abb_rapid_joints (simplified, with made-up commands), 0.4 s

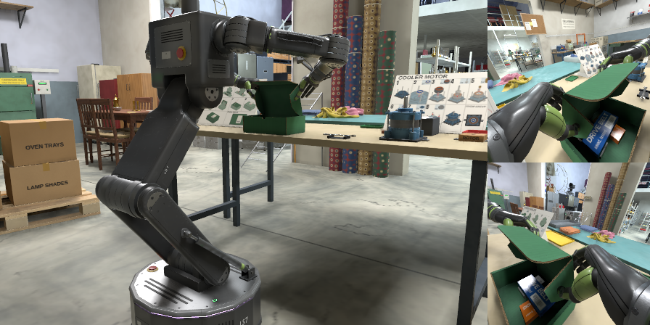R joints 76 49 -86 90 121 -24 -9, 568 -94 954, -1 62 -78, 83 44 34, 43, tips 16 18 125, 21 76 125, 4 75 126, -13 76 122, -28 78 109. L joints 67 53 -74 94 106 -27 1, 560 116 953, 3 -62 -78, -85 39 -34, 43, tips 15 -18 125, 21 -76 125, 4 -75 125, -12 -76 122, -28 -78 110. Torso joints 397. Base. Camera -918 -1080 968, 74 65 -18, 66 -75 -1
T_ROB_R: MoveAbsJ [75.9,49.1,-86.0,89.6,120.5,-24.1,-9.2], v10, fine, tool0;
T_ROB_R: g_MoveTo 42.9;
T_ROB_R: Set_thumb [15.5,17.7,125.0];
T_ROB_R: Set_index [21.0,75.8,125.2];
T_ROB_R: Set_middle [4.1,75.3,125.5];
T_ROB_R: Set_ring [-12.6,76.2,121.7];
T_ROB_R: Set_little [-27.7,77.8,109.2];
T_ROB_L: MoveAbsJ [66.5,52.6,-73.8,93.8,106.4,-26.8,1.0], v10, fine, tool0;
T_ROB_L: g_MoveTo 42.6;
T_ROB_L: Set_thumb [15.4,-18.1,124.9];
T_ROB_L: Set_index [20.9,-76.2,125.0];
T_ROB_L: Set_middle [4.2,-75.2,125.0];
T_ROB_L: Set_ring [-12.2,-76.3,121.8];
T_ROB_L: Set_little [-27.6,-77.8,109.5];
Set_torso [397.1];
Set_base [0.0,0.0,0.0];

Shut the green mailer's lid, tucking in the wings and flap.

T_ROB_R: MoveAbsJ [70.8,49.9,-82.2,90.5,122.7,-23.7,-16.0], v60, fine, tool0;
T_ROB_R: g_MoveTo 41.7;
T_ROB_R: Set_thumb [14.5,18.9,123.8];
T_ROB_R: Set_index [21.0,75.2,125.2];
T_ROB_R: Set_middle [4.0,76.0,125.6];
T_ROB_R: Set_ring [-12.3,76.5,121.8];
T_ROB_R: Set_little [-27.7,78.0,109.2];
T_ROB_L: MoveAbsJ [62.0,53.1,-71.1,94.6,109.7,-25.6,-6.1], v50, fine, tool0;
T_ROB_L: g_MoveTo 40.7;
T_ROB_L: Set_thumb [15.4,-19.1,123.9];
T_ROB_L: Set_index [20.9,-74.1,125.0];
T_ROB_L: Set_middle [3.4,-75.2,125.1];
T_ROB_L: Set_ring [-12.2,-76.1,121.8];
T_ROB_L: Set_little [-27.5,-78.1,109.5];
